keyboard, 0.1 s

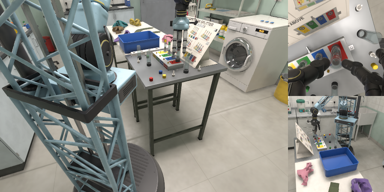R 215 340 1009, 0 100 0, -16 0 -99, 24, tips 0 -25 175, 30 95 176, 0 23 177, -30 95 176. Base. Camera 1290, -3 60 80, 100 5 0

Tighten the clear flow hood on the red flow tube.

> z3 thumb 0 -1 0
